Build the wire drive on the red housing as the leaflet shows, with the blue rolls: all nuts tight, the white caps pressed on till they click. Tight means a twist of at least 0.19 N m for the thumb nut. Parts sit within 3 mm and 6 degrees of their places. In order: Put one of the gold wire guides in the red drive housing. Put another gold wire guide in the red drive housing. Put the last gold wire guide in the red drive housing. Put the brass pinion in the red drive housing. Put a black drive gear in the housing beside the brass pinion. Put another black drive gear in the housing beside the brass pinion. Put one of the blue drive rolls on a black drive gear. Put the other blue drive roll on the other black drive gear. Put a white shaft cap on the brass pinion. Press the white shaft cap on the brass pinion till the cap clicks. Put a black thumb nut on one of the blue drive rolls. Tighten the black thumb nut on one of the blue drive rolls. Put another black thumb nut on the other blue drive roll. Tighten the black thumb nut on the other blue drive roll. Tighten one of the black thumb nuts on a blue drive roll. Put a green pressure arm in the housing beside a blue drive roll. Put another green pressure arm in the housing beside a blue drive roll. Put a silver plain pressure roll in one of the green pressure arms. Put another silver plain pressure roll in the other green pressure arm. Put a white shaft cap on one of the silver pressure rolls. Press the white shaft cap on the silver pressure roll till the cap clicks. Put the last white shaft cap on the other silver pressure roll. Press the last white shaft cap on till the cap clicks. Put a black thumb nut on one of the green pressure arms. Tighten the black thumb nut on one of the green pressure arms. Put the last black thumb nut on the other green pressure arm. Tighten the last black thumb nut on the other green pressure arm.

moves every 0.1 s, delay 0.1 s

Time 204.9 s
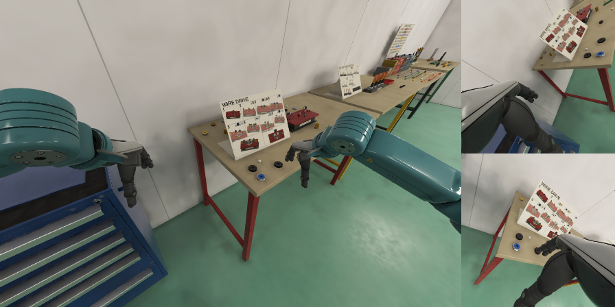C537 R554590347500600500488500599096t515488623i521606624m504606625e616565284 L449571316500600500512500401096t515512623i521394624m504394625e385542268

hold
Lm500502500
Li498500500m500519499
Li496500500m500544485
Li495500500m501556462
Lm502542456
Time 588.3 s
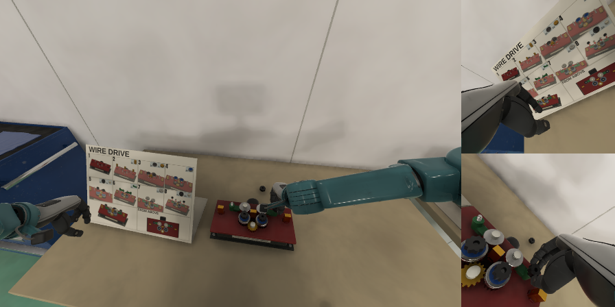C537 R542623335500600500507500600014t506531623i524560624m503560625e607548297 L400608308500600500511500401009t515471625i515436625m506456574e368545221

R498500500499509500500t519534485i496484494m504485493e492499506
R497500501500516500500
R496499500500519500500t519533485i496482493m504487493
R495500500500519501500
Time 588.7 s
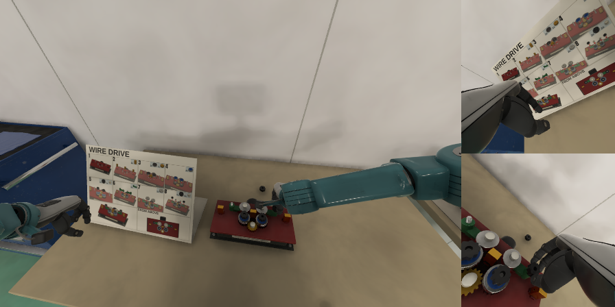C537 R542624335501600500522500598013t507532623i524562625m505558624e604548299 L400608308500600500511500401009t515471625i515436625m506456574e367545221

R493500500500512501500
R493499500t520532485i496480492
hold
Rt522532485m500485492
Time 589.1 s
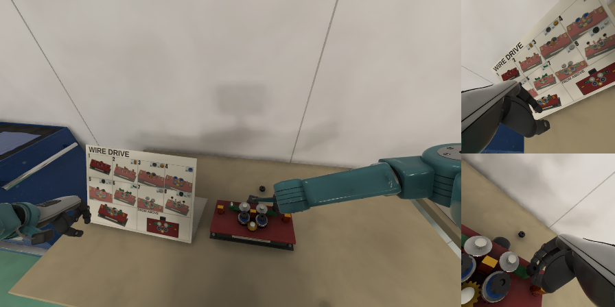C537 R542624335501600500536500593012t506533622i523562625m505558624e601550301 L400608308500600500511500401009t515471625i515436625m506456574e367545221

hold
R493499501499504501500
R492499501499512501500t523533484e485502508
R491499501500518500500e479503511
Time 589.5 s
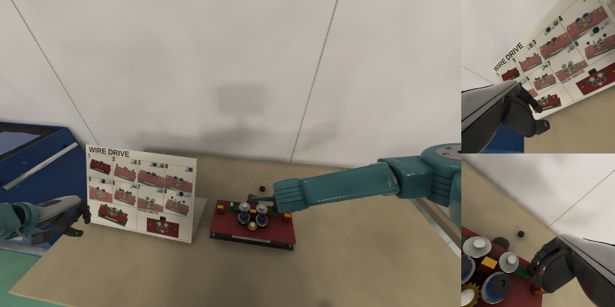C537 R542624335501600500540500592012t506533622i522562625m505557624e600550301 L400608308500600500511500401009t515471625i515436625m506456574e367545221

R490499502500520500500e478505511
R490499502500516501500e482505508
Rt512531486i499483493
R489499503501502502500
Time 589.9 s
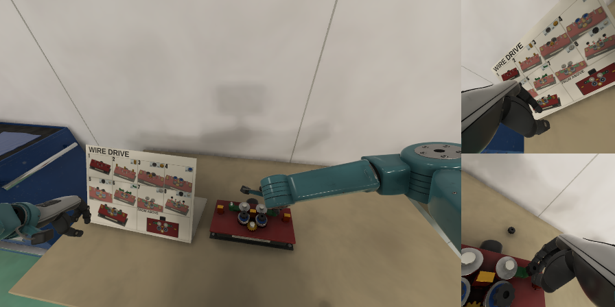C537 R542624335501600499561500580010t507534622i522563625m504556623e594552304 L400608308499600500511500401009t515471625i515436625m506456574e367545221

hold
hold
R491498503500499501500t511519493i498487495m501490495
R493498502t505506499i499496499m500497499
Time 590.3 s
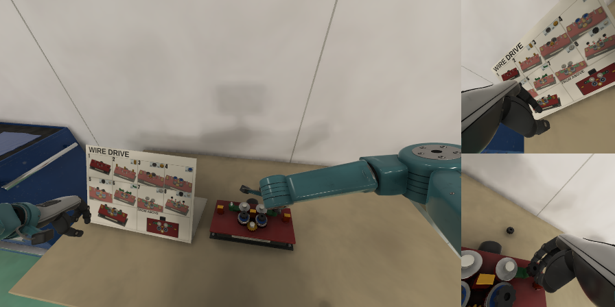C537 R542624335501600500562499578006t503538620i524562625m504556623e593552305 L400608308499600500511500401009t515471625i515436625m506456574e367545221

R494498502t501498501i500501500m500501500
R496498502t501497501i500502500m499501500
Rt502497500i500502500m500501500
Rt502497500i500502500m500501500
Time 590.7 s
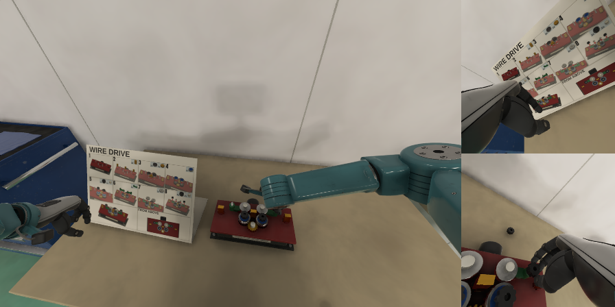C537 R543624335501600500562499579012t501535621i524564625m504559624e594552304 L400608308500600500511500401009t515471625i515436625m506456574e368545221

Rt504493501i500505500m500507500
Rt509488502i500508500m501512500
R498500501t512489503i500506500m501514500
R500501500500496500500t509494502i500502500m502508501
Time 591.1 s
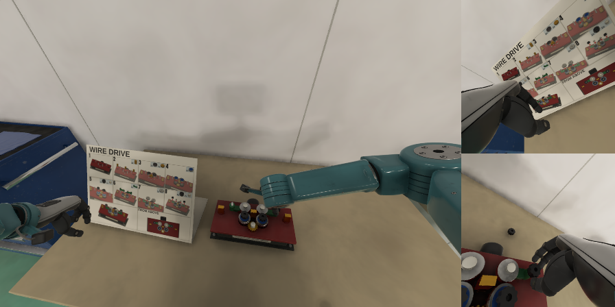C537 R542623335500600500561500579029t508525623i524571625m504568624e594552304 L400608308500600500511500401009t515471625i515436625m506456574e368545221

R501501500500479500500m502502501
R501501500499460501500e530487485
R500500499499450501500t501501500m500498500
R500500500500448501500m500499500
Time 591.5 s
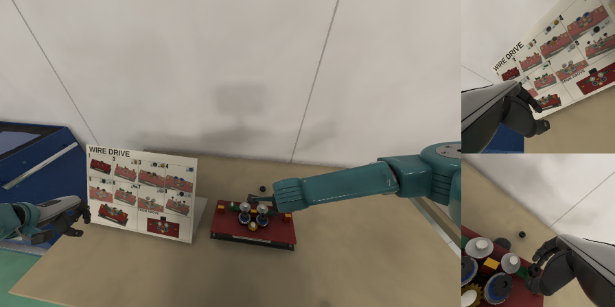C537 R542624335500600499528501596035t514522624i524571625m507572625e600549301 L401608308500600500511500401009t515471625i515436625m506456574e368545221

R500500500500447500500e533486475
R500499500500451501500
R500499500501468501500
hold
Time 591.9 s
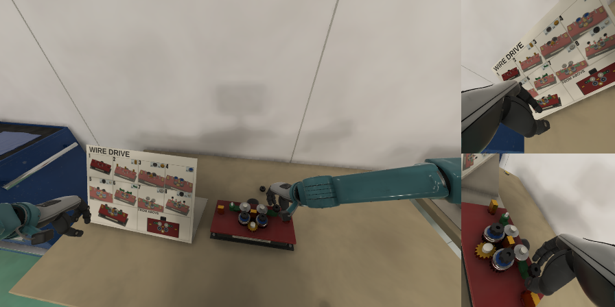C537 R542624335501600500460501592034t515522624i524571625m506572625e614544292 L400608308500600500511500401009t515471625i515436625m506456574e368545221

R500500500
hold
hold
Rt500504500i500496500m500495500
hold
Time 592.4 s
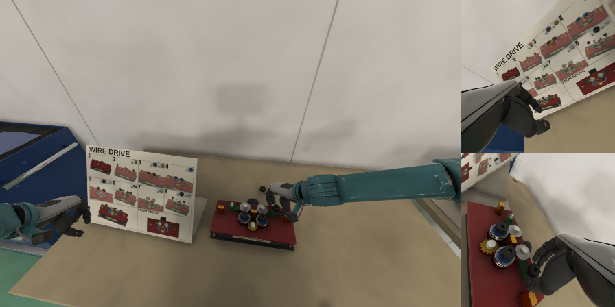C537 R542624335500600500455500590034t515522624i524571625m506571625e615543291 L400608308500600500511500401009t515471625i515436625m506456574e368545221

Ri500496500m500495500
Rt500503500i500496500m500495500
Rt500503500i500496500m500495500
Rt500500501i500496500m500495500
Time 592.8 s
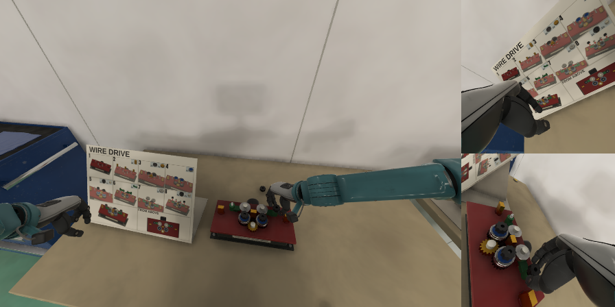C537 R542624335500600500455500590024t515526624i524566625m506565625e615543291 L400608308500600500511500401009t515471625i515436625m506456574e368545221

Rt500498500i500496500m500495500
Ri500496500m500500499
Ri500495500m500501499
Rt501509498i499498499m500496498
Rt502522494i498492497m499489496
Rt502524493i498491496m499488496
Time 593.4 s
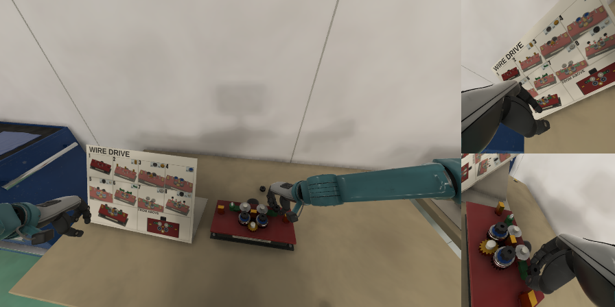C537 R542624335500600500456500590020t515527624i524562625m507562625e615543291 L400608308500600500511500401009t515471625i515436625m506456574e368545221

R500500500499504500500t502524493i498489496m499488495
R500500500499512501500t503525492i498488496m500487495
R500500500500518501500t503528490i498487495m499485494e493504506
R500500500500520500500t505531487i498485494m499483492
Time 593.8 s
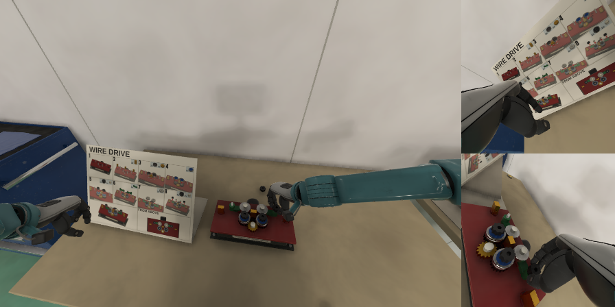C537 R542624335499600499465500594017t513529624i524561625m507562625e615544291 L400608308500600500511500401009t515471625i515436625m506456574e368545221

R500501500500521499500t507534485i497484493m499481490
R500501500500521500500t509534485i497485494
R500500500500521500500t511534485m498480490
R499500499499520500500t513534485
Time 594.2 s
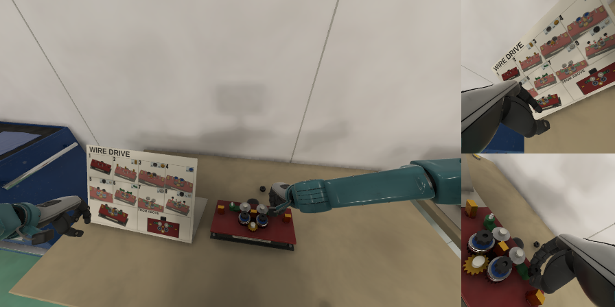C537 R542624335499600500494500600016t508529623i524560624m510562625e610546295 L400609308500600500511500401009t515471625i515436625m506456574e368545221

R499500499499516499500
R499500500500508500500t516533486
R500500500500503500500
Re498497502
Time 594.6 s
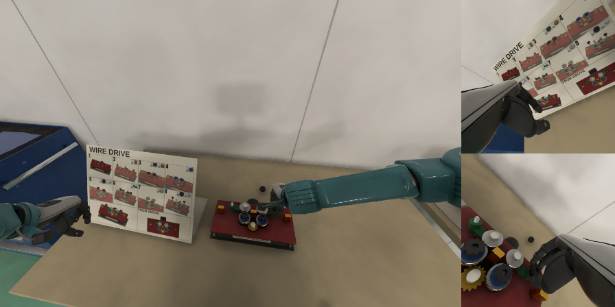C537 R542624335499600500512500599015t508530623i524559624m504562625e606549298 L401609308500600500511500401009t515471625i515436625m506456574e368545221

Rt516533485
hold
R500500500500502500500
R500500500500509500500
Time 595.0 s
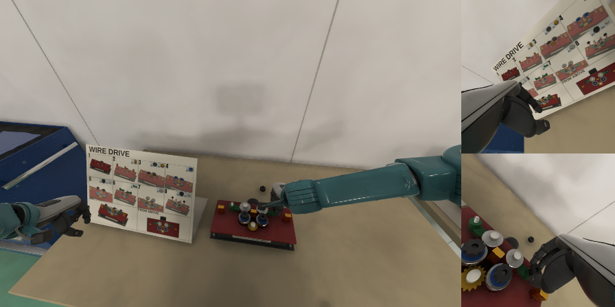C537 R541623335499600500512501599015t510530623i524559624m504562625e606547298 L401608308500600500511500401009t515471625i515436625m506456574e368545221

R500500500500516500500
R499500500500520500500t516534485i496485494m501479489
R499500500499520500500
R500500500499514500500
